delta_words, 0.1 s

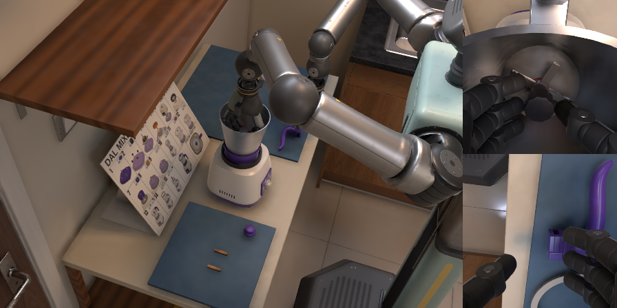R 311 1199 1255, 0 100 1, -99 0 13, 41, tips 0 -30 145, 23 29 147, 0 29 147, -23 29 146. L 83 1041 1044, -1 100 0, 85 1 -52, 27, tips 0 23 145, 23 -21 147, 0 -22 147, -23 -21 146. Base. Camera 1291, 3 74 67, 100 -5 0

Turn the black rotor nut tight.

R right 0 tipaway 0 open 1t500499500i500500500m500500500r500500500 L right 0 cw 1 close 1t500499500i500500499m500502500r500500500 B500500500
